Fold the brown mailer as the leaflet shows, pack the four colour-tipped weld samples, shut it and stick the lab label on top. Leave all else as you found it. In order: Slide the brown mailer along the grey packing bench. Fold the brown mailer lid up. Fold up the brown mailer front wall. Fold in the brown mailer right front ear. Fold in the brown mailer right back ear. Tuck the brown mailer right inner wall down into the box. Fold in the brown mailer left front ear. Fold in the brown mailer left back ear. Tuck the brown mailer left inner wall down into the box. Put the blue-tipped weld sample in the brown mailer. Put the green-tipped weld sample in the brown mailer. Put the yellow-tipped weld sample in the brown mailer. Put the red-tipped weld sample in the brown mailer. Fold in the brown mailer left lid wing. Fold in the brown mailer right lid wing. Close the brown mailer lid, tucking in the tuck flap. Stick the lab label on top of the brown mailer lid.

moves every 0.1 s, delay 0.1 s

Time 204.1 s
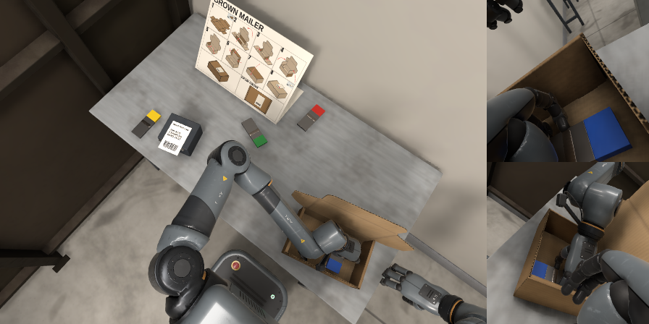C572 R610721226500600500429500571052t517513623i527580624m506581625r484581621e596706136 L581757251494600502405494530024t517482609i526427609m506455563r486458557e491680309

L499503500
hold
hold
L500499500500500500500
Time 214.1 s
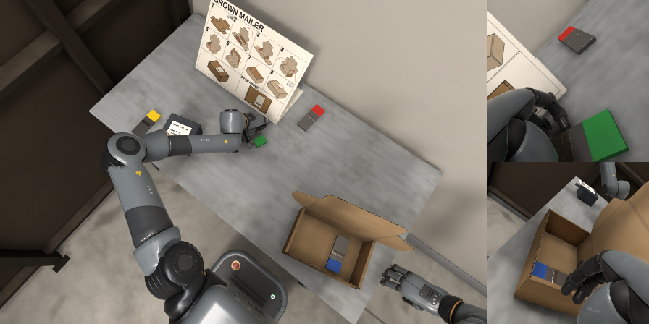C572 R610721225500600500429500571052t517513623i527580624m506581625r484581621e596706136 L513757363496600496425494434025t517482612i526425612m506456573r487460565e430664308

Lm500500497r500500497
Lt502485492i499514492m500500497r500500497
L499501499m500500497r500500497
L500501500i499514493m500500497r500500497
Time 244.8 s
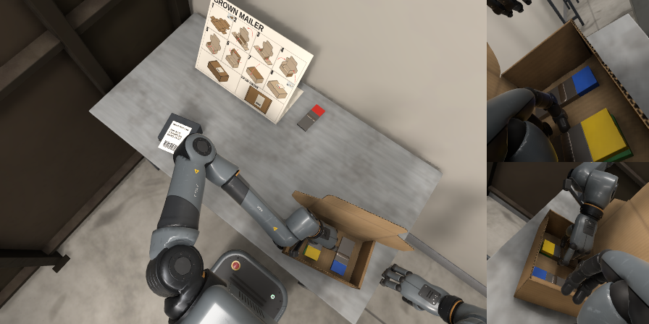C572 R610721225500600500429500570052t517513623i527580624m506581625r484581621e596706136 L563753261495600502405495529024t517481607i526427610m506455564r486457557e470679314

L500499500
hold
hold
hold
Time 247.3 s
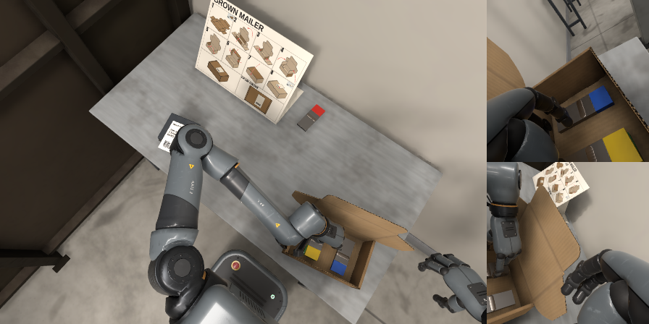C572 R612676235500600500490500600052t517513623i527580624m506581625r484581621e611686143 L563734261495600502405495529050t517499624i528409625m506456573r487460565e468667316

R502467511500518500500 L493462492t500501500e497474502
R503467511501517499500 L490460487e495473501
R503467511501517499500 L492474490e497482500
R503466512500517500500 L497491496
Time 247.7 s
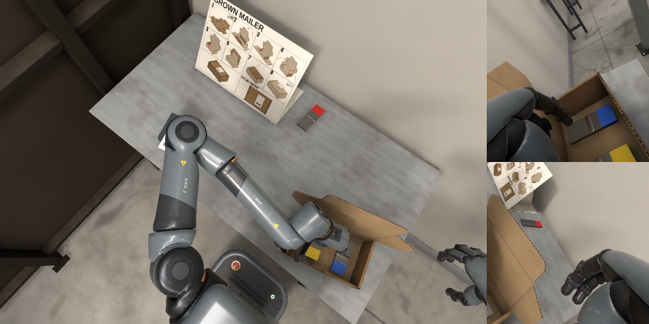C572 R613662239500600500516500599052t517513623i527580624m506581625r484581621e616672147 L560720257495600502405495529052t517500624i528407625m506456575r487459566e466658316

R503466513500517500500 L500499500
R504466513501517500500 Lr500500501
R504465512501517500500
R503466511501516499500
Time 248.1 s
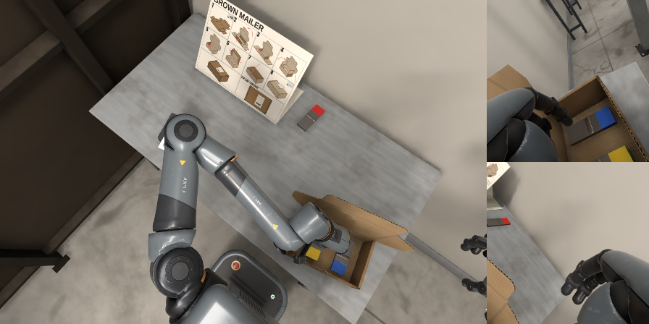C572 R614647245499600499541501591052t517513623i527580624m506581625r484581621e618655153 L560719257495600502405495529052t517500624i528407625m506456575r487459567e466657316

R502478507501510499500
hold
R500500500
R500500499500500500500
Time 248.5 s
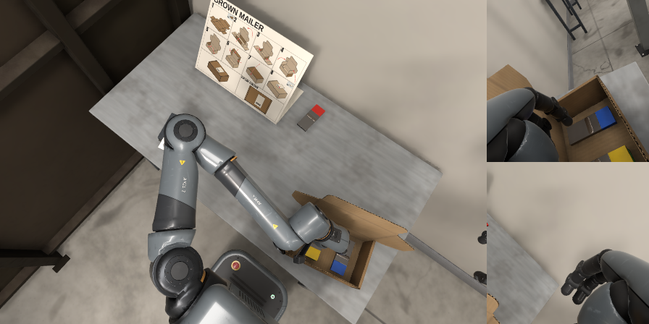C572 R615641247500600500549500587052t517513623i527580624m506581625r484581621e619651157 L560719257495600502405495529052t517500624i528407625m506456575r487459567e466657316

hold
hold
hold
hold
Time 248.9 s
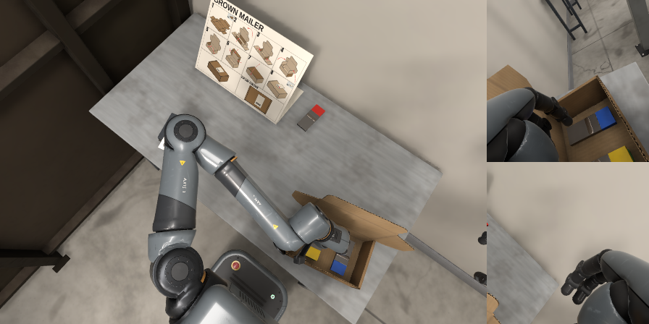C572 R615641247500600500549500587052t517513623i527580624m506581625r484581621e619651157 L560719257495600502405495529052t517500624i528407625m506456575r487459567e466657316

hold
R501500500
hold
hold
hold
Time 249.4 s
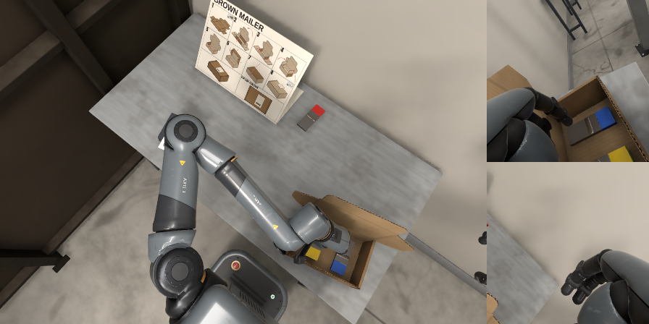C572 R615641247500600500549500587052t517513623i527580624m506581625r484581621e619651157 L560719257495600502405495529052t517500624i528407625m506456575r487459567e466657316

B500500502
B498500508
B496500517
B494500528
B493500537
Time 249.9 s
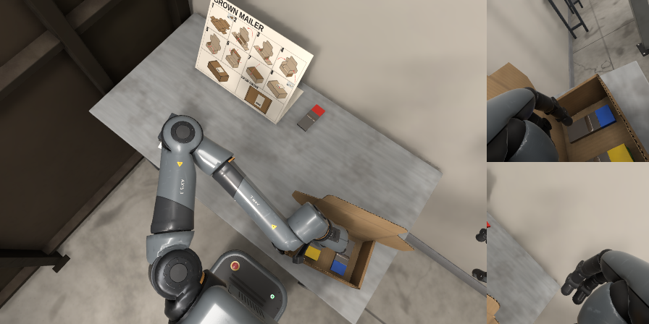C572 R613641249500600500546500589052t517513623i527580624m506581625r484581621e620651161 L558719258495600502404494526052t517500624i528407625m506456575r487459567e460657314

R498500501 B491500545
L499500501 B489499551
B488499558
B487499564
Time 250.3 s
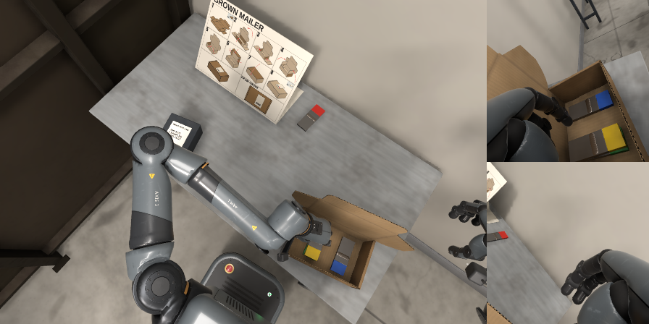C572 R601642263500600500533500594052t517513623i527580624m506581625r484581621e620651177 L545720264495600501401494513052t517500624i528407625m506456575r487459567e439657304

R499499500 B486499569
B484499574
R499500500 B484499578
L499499499 B483499581
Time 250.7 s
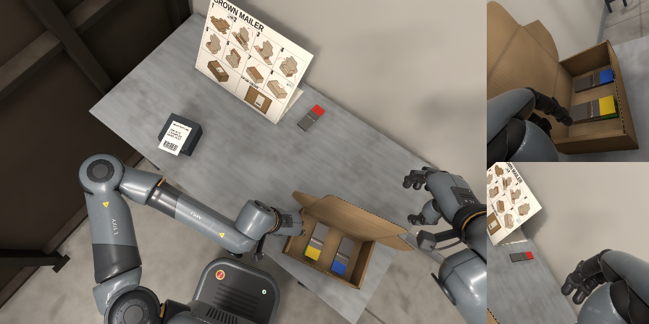C572 R580641279500600500513500599052t517513623i527580624m506581625r484581621e617651200 L525720268495600500401495491052t517500624i528407625m506456575r487459567e412657284

B483499582
B483499583
B483498583
L500500500 B483498581
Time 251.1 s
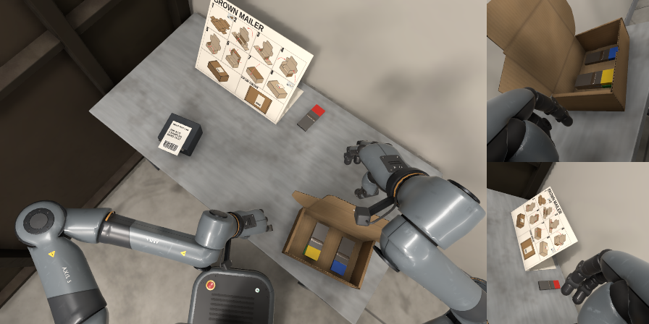C572 R552641291500600500488500599052t517513623i527580624m506581625r484581621e607651224 L501719267495600498406495467052t517500624i528407625m506456575r487459567e388657255

B484499577
B484499572
B485499569
B487499565
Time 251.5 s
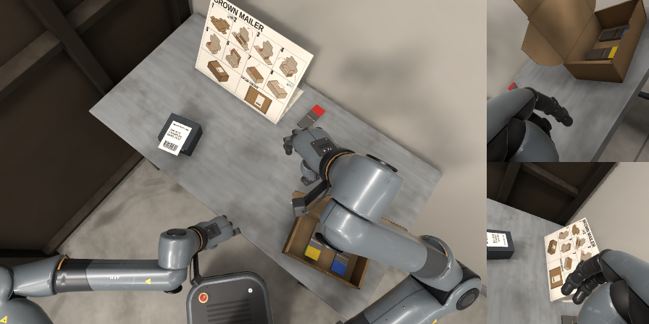C572 R524641296500600500466500594052t517513623i527580624m506581625r484581621e593651243 L480719261495600497416495447052t517500624i528407625m506456575r487459567e373657224

B488499558
B489499550
R501500500 L501500500 B491499543
B493499534
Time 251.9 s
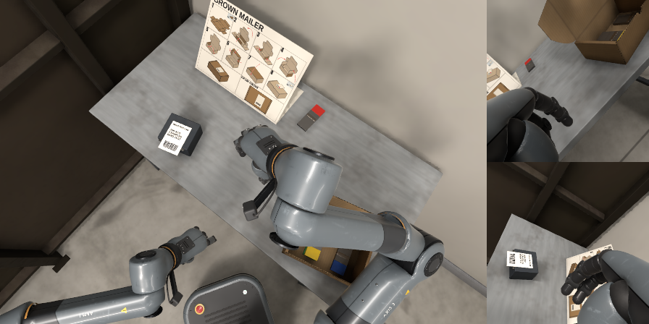C572 R502641295500600500450500587052t517513623i527580624m506581625r484581621e581651254 L465719254496600497426495433052t517500624i528407625m506456575r487459567e366657201

R502500501 B495499526
L501500501 B496499517
R501500501 B498499508
B503500504
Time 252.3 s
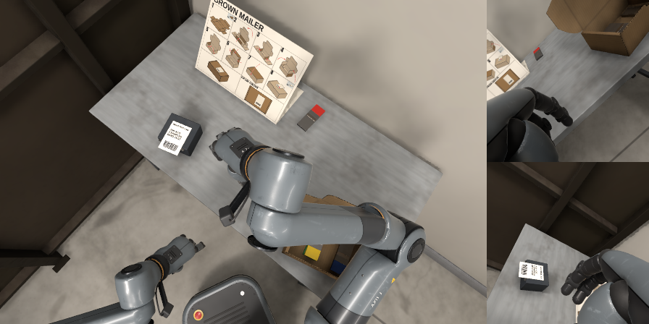C572 R494641294500600500444500583052t517513623i527580624m506581625r484581621e576651258 L460719250496600496431495428052t517500624i528407625m506456575r487459567e365657193

B512500506
B522500514
B531500522
B541501530
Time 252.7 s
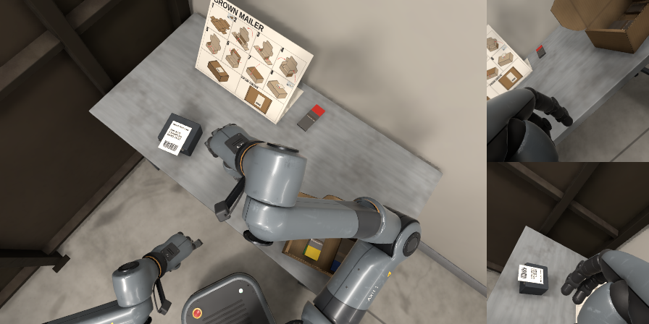C572 R490641299500600500443500582052t517513623i527580624m506581625r484581621e570651267 L457719255496600497432495427052t517500624i528407625m506456575r487459567e361657197

B549502535
B556502538
B561502540
B565503542
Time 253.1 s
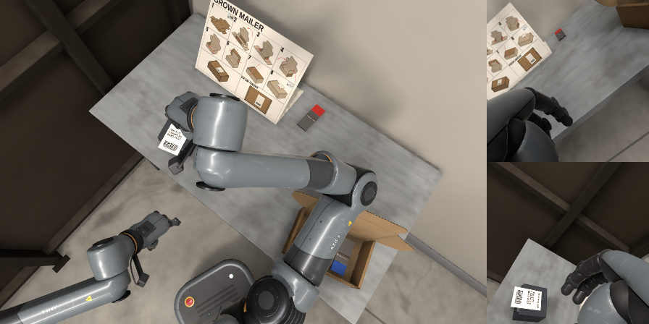C572 R466641319500600500435500576052t517513623i527580624m506581625r484581621e548651297 L437719271496600496440495420052t517500624i528407625m506456575r487459567e347657205

B567503544
R498500499 B568503543
B568503542
R499500499 B565503541
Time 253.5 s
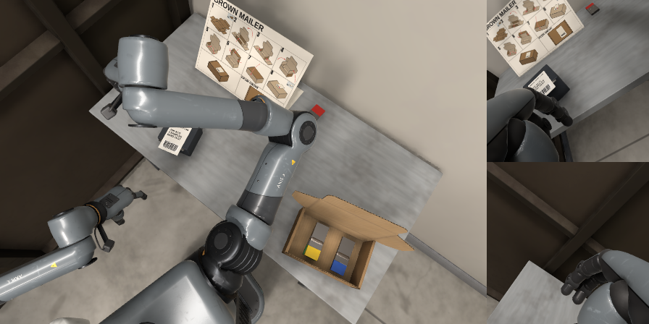C572 R432641341500600500426500567052t517513623i527580624m506581625r484581621e516651329 L410719290497600495450495413052t517500624i528407625m506456575r487459567e329657212

L500500499 B560503537
B554502532
B547502527
B539502523
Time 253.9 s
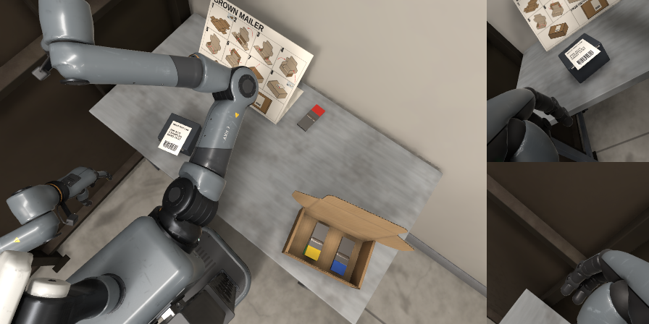C572 R401642356500600500419500558052t517513623i527580624m506581625r484581621e488651353 L384720303498600495460495408052t517500624i528407625m506456575r487459567e314657216

B530501518
R503498498 L502499499 B520501510
B510501503
hold
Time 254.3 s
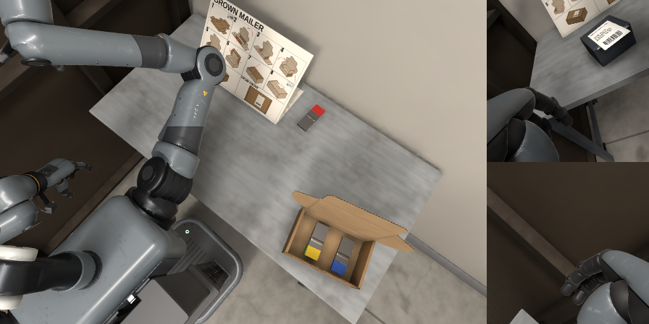C572 R386642362501600500416501554052t517513623i527580624m506581625r484581621e476651361 L372720308498600495465495407052t517500624i528407625m506456575r487459567e308657218

R504499498
hold
hold
hold
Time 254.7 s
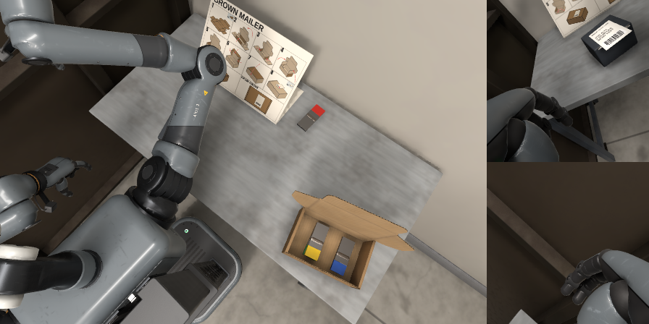C572 R387641362500600500416500555052t517513623i527580624m506581625r484581621e477651361 L373719308498600495465495407052t517500624i528407625m506456575r487459567e308657218

hold
hold
B500500500
Rt500498500i500502501m500498499
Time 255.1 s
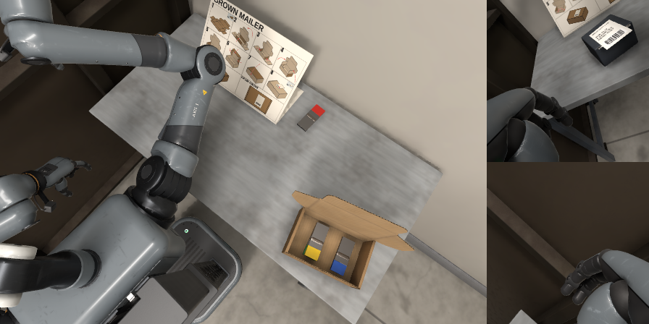C572 R387641362500600500416500554052t517513623i527580624m506581625r484581621e477651361 L373719308498600495465495407052t517500624i528407625m506456575r487459567e308657218

Rt500492501i501509502m500484492r501491497
Rt500483500i502516501m500468475r502470483
Rt500479499i502517500m500470463r503462464
Rt500483498i501515498m500481462r502472455
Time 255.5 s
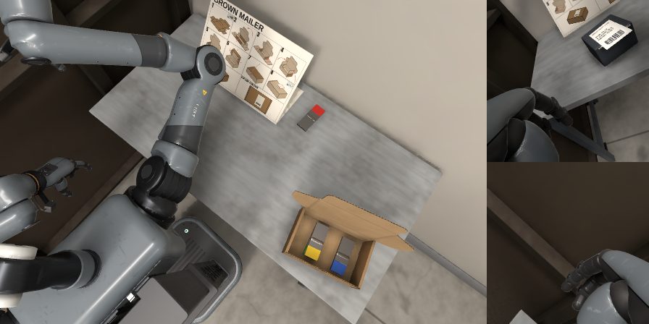C572 R387641362500600500416500554058t517500624i528594626m506555607r486559610e477651361 L373719308498600495465495407052t517500624i528407625m506456575r487459567e308657218

Rr500489465
Rm500499491r500498486
Rm500500496r500500494
hold
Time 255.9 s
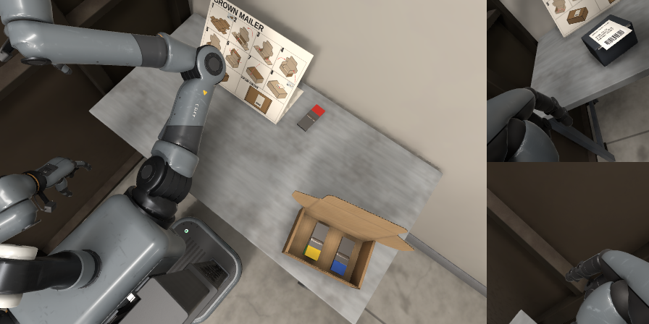C572 R387641362500600500416500554070t517488622i529604624m506544577r487540570e477651361 L373719308498600495465495407052t517500624i528407625m506456575r487459567e308657218

R503500502t500502501i500497501
R516502515502499501500t500507502i499491501
R531505528504499503500t500511502i499489501e538508486
R540507533505499503500t500506502i500496501e538521486
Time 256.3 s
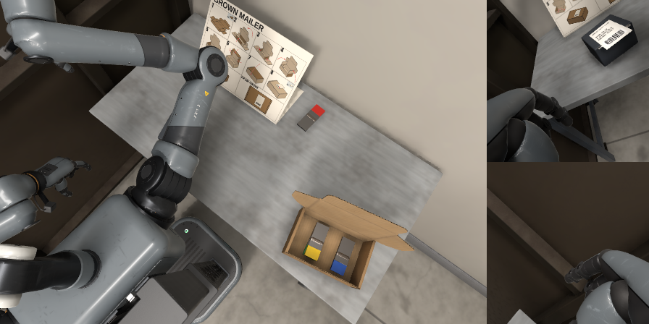C572 R391642366499600502416498554063t517492623i528597626m506544575r487540567e485653358 L373719308498600495465495407052t517500624i528407625m506456575r487459567e308657218

R542507532505499502500t500516503i499487502m500500498r500501498e524531491
R542508530506500501500t500499499i500498499m500500501r500501500e514540494 Le500501500
R542510528507502501500i500503498m500500501e510539493
R544511525507503500500t500493498i500505498m500500501r500500501e518533487
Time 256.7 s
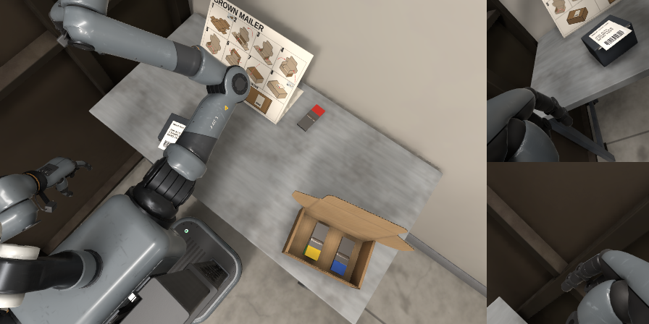C572 R410646380495599511416490553049t517501625i527589626m506544575r487541566e493669354 L373719308498600495465495407052t517500624i528407625m506456575r487459567e308658218

R547512523506504499500t500500499e522525483
R548512519506504499500t500509501i499491501m500500499r500500499e522525481
R548512516507504499500t501525501i498476499m500500497r500500497e519525480
R548513514507505499500t500499500i500501500m500499500r500499500e519525477
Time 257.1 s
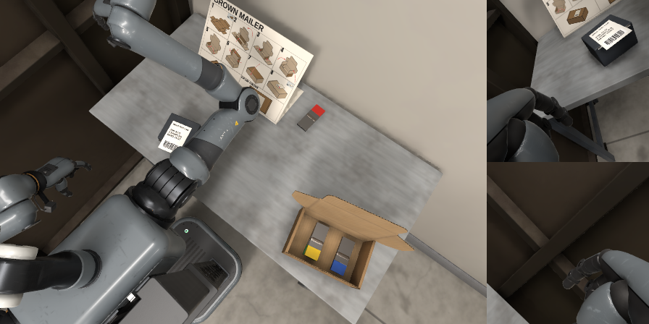C572 R430651390495598520419484556047t517502624i527587626m506544575r487541566e502681346 L373719308498600495465495407052t517500624i528407625m506456575r487459567e308657218

R548514511507506499500t500493499i501510500m500500501r500500501e517526476
R550514508507506499500e519523472
R551513505506506498500i501505499e516523472
R551512503505507498500e509524475
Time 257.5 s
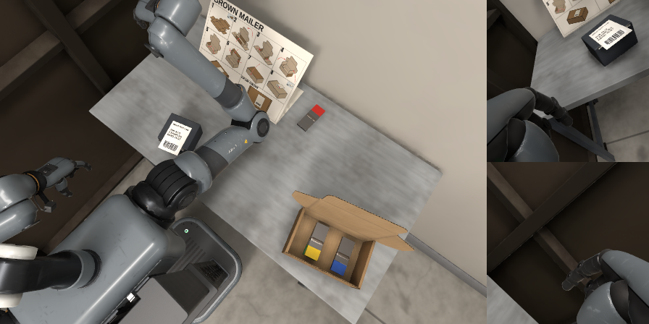C572 R452656394498595531424479561050t517501624i528591626m506544575r487541567e510692334 L373719308498600495465495407052t517500624i528407625m506456575r487459567e308657218

R550514501505507499500e511522471
R550514500505507499500e514518467
R551512498505507499500e509518470
R551512496504507500500
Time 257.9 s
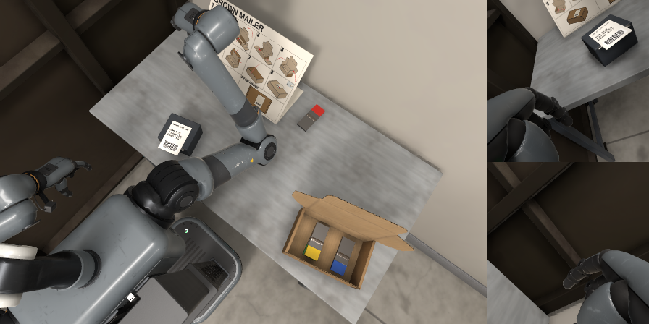C572 R475662394503592539430474567051t517500624i528592625m506544575r487541567e514701321 L373719308498600495465495407052t517500624i528407625m506456575r487459567e308657218

R550512495503507500500
R550512494503506500500
R550512493503506500500
R550512492502506500500
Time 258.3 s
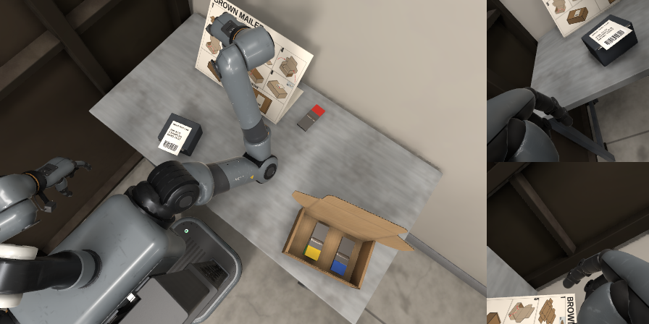C572 R497667391506590543437470572051t517500624i528592625m506544575r487541567e513709312 L373719308498600495465495407052t517500624i528407625m506456575r487459567e308657218

R551512492501506500500
R551513491500505500500
R550513490500505501500
R549514490499505501500
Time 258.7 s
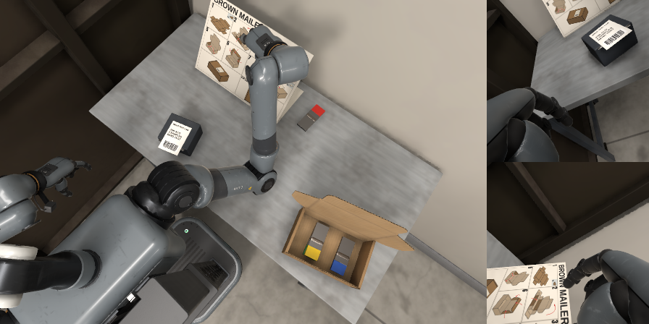C572 R519673387509589544443468576051t517500624i528592625m506544575r487541567e513711305 L373719308498600495465495407052t517500624i528407625m506456575r487459567e308657218

R549516490498504501500
R549518490497503502500
R548520491496503502500
R546523492495502502500
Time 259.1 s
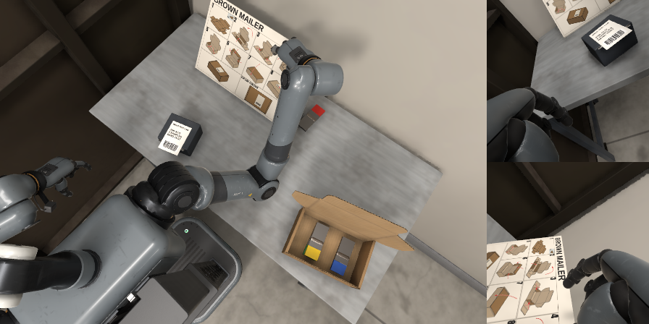C572 R540681382509591541448469580051t517500624i528592625m506544575r487541567e515710301 L373719308498600495465495407052t517500624i528407625m506456575r487459567e308658218

R544527492494502501500
R541532493493501501500
R537536495491500502500
R531541498490499502500
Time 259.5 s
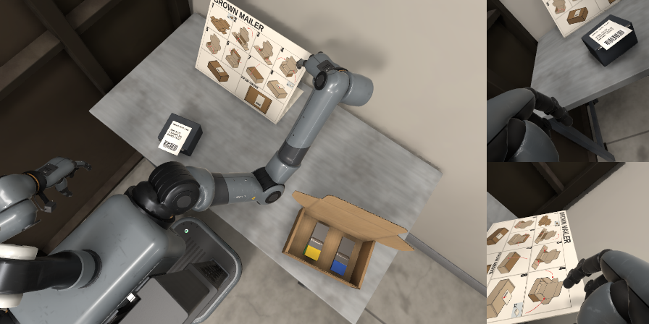C572 R559693378506595532450475583051t517500624i528592625m506544575r487541567e519706298 L373719308498600495465495407052t517500624i528407625m506456575r487459567e308658218

R526545500489498501500
R519548502488497500500
R513550504488497500500
R507551506489497499500
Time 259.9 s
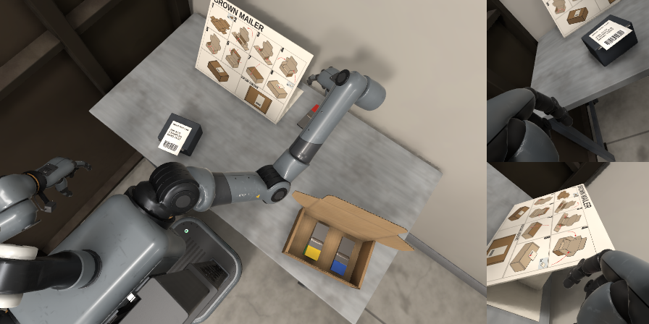C572 R569714378502599515447488584051t517500624i528592625m506544575r487541567e522702300 L373719308498600495465495407052t517500624i528407625m506456575r487459567e308658218

R503551507489497499500
R499551508489496499500
R498548508490496499500
R498530505
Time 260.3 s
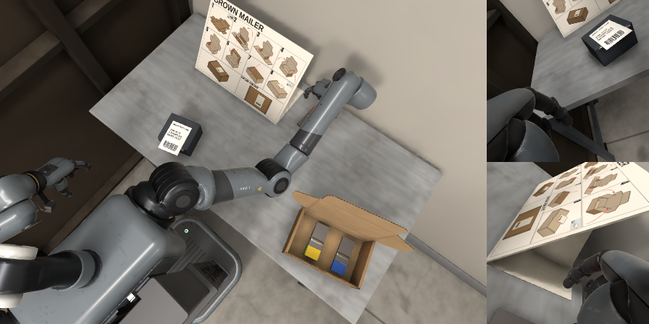C572 R570736380502600499442502582051t517500624i528592625m506544575r487541567e521700306 L373719308498600495465495407052t517500624i528407625m506456575r487459567e308658218

hold
R499500499500500499500
hold
R500499500
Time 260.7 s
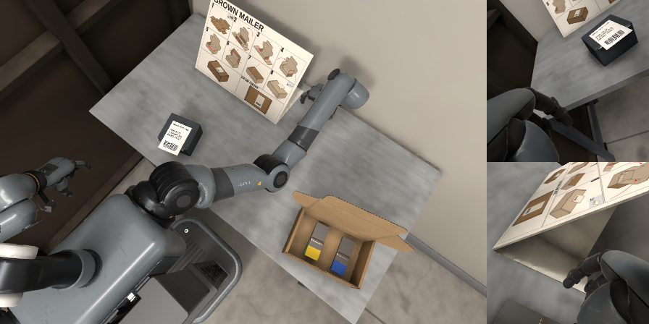C572 R569741381503600496441505581051t517500624i528592625m506544575r487541567e521701307 L373719308498600495465495407052t517500624i528407625m506456575r487459567e308658218

hold
hold
R503512495500501500500t500503499i500494495
R506523491500502500500t500507494i499489488
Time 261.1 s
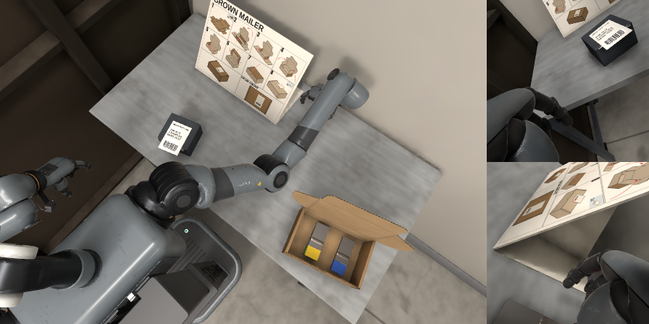C572 R569742381503600496442505581051t517500624i528592625m506544575r487541567e520701306 L373719308498600495465495407052t517500624i528407625m506456575r487459567e308657218

R505525493t500511488i499494493
R502520498t500504493i500497494
R500515500t500503493
R500511500t500504501i499493497m500500499r500500499
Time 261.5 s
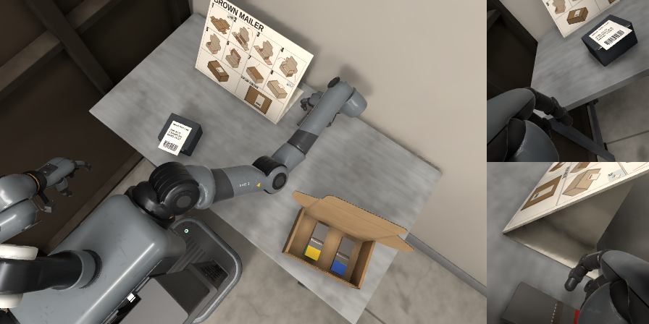C572 R571752378503600495443505582036t517510615i527582615m506544575r487541567e519702306 L373719308498600495465495407052t517500624i528407625m506456575r487459567e308658218

R500508500t500501498i500499499m500500501r500499500
R500507500i500501500m500500501
R500507500m500500501
R500506500
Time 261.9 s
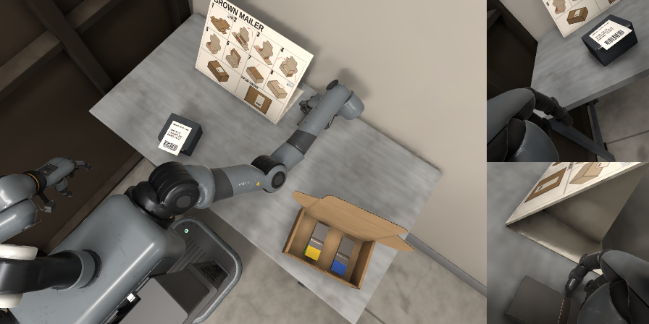C572 R571755378503600496443505582034t517512613i527580613m506544576r487540567e519703307 L373719308498600495465495407052t517500624i528407625m506456575r487459567e308658218

R500503500m500500499
hold
hold
Rt500503496i500498496
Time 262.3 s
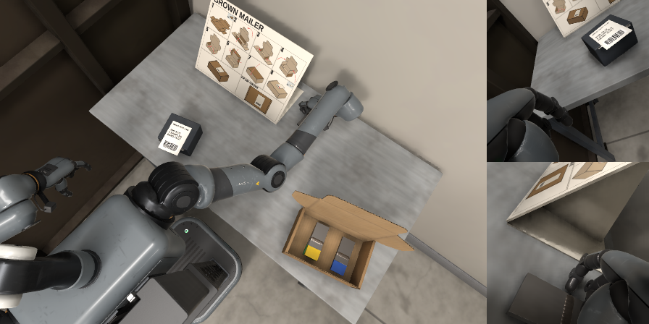C572 R571756379503600496443505582035t517511612i527581613m506544575r487540567e519703307 L373719308498600495465495407052t517500624i528407625m506456575r487459567e308657218

Rt500505495i500495496
Rt500505496
Rt500504498i500496499
Rt500505500i499495500
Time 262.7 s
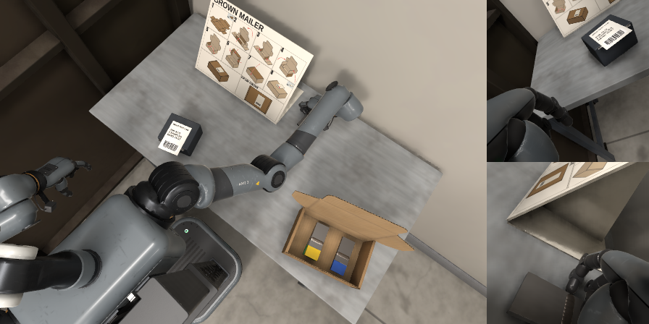C572 R571757378503600496443505582026t517517607i527576609m506544575r487540567e519703307 L373719308498600495465495407052t517500624i528407625m506456575r487459567e308658218

Rt500505500i499495500
Rt500500501i500499500
R500502500t501503499i500497498m500500499r500501499
Rm500500498r500501498
Rt501504500i500496499m500500497
R500502500t500504500r500500498
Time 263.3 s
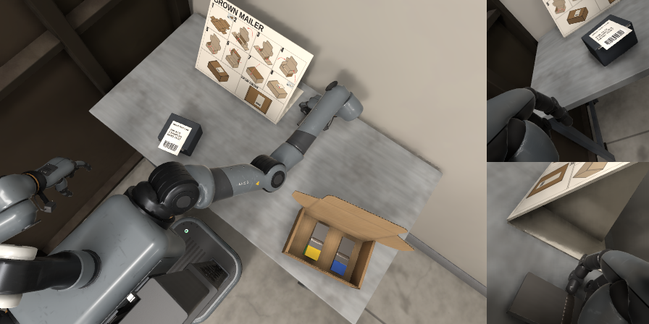C572 R571757378503600495443505582024t517518607i526574608m506544573r487541565e519703307 L373719308498600495465495407052t517500624i528407625m506456575r487459567e308657218

hold
R500503500m500500499
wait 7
Rt500502500i500498500
Rt501500500i500499500
Rt500499500i500501500
Rt500498500i500502500
Rt500497501i500502500
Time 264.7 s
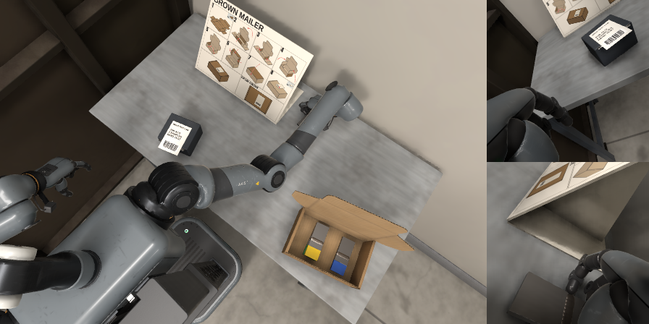C572 R571757378503600495443505582025t517518607i527575609m506544571r487541564e519703307 L373719308498600495465495407052t517500624i528407625m506456575r487459567e308658218

Rt500497501i500503500
Rt500493506i500507506m500500502r500500501
Rm500500503r500500502
Rt500496504i500507507r500500502
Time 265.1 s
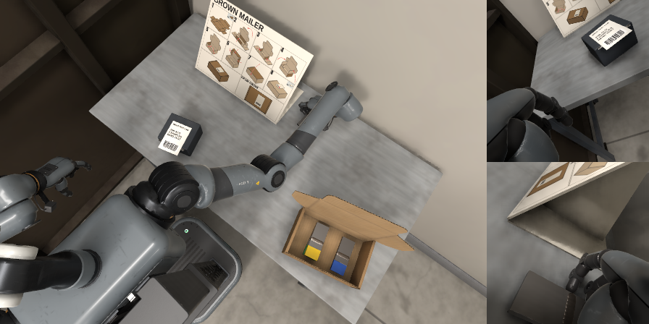C572 R571757378503600496443505582032t517512611i527577611m506544572r487540564e519703307 L373719308498600495465495407052t517500624i528407625m506456575r487459567e308657218

Ri501508505m500500502r500500502
Ri501509504
Ri501510503
Ri501511502
